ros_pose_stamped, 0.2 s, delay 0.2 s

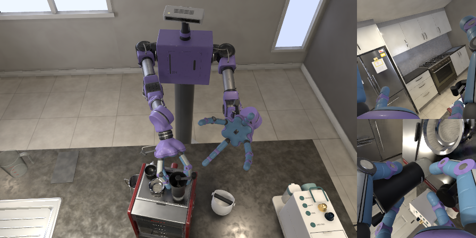R 933 8 1301, 69 28 -66, -65 63 -42, 76, tips 0 -50 179, 46 0 179, 0 46 179, -55 2 179. L 903 176 1531, 79 -51 34, -61 -73 31, 195, tips 0 110 179, 146 0 157, 0 -110 179, -146 0 157. Camera 1465 50 2289, -66 -4 -75, -6 100 0
right_pose: {position: {x: 0.9329, y: 0.0080, z: 1.3011}, orientation: {x: -0.428, y: 0.805, z: -0.043, w: 0.408}}
right_gripper: {position: 0.0763}
right_thumb: {thumb_x: 0.0000, thumb_y: -0.0497, thumb_z: 0.1795}
right_index: {index_x: 0.0465, index_y: 0.0000, index_z: 0.1787}
right_middle: {middle_x: 0.0000, middle_y: 0.0462, middle_z: 0.1787}
right_ring: {ring_x: -0.0549, ring_y: 0.0016, ring_z: 0.1792}
left_pose: {position: {x: 0.9029, y: 0.1757, z: 1.5307}, orientation: {x: 0.569, y: -0.066, z: 0.737, w: 0.359}}
left_gripper: {position: 0.1954}
left_thumb: {thumb_x: 0.0000, thumb_y: 0.1097, thumb_z: 0.1789}
left_index: {index_x: 0.1463, index_y: 0.0000, index_z: 0.1574}
left_middle: {middle_x: 0.0000, middle_y: -0.1098, middle_z: 0.1788}
left_ring: {ring_x: -0.1463, ring_y: 0.0000, ring_z: 0.1574}

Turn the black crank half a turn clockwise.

right_pose: {position: {x: 0.9329, y: 0.0092, z: 1.3001}, orientation: {x: -0.429, y: 0.805, z: -0.042, w: 0.407}}
right_gripper: {position: 0.0622}
right_thumb: {thumb_x: 0.0000, thumb_y: -0.0421, thumb_z: 0.1766}
right_index: {index_x: 0.0383, index_y: 0.0000, index_z: 0.1756}
right_middle: {middle_x: 0.0000, middle_y: 0.0380, middle_z: 0.1756}
right_ring: {ring_x: -0.0382, ring_y: 0.0001, ring_z: 0.1756}
left_pose: {position: {x: 0.9157, y: 0.1657, z: 1.5289}, orientation: {x: 0.568, y: -0.065, z: 0.743, w: 0.348}}
left_thumb: {thumb_x: 0.0000, thumb_y: 0.1098, thumb_z: 0.1788}
left_index: {index_x: 0.1455, index_y: 0.0000, index_z: 0.1578}
left_ring: {ring_x: -0.1455, ring_y: 0.0000, ring_z: 0.1578}
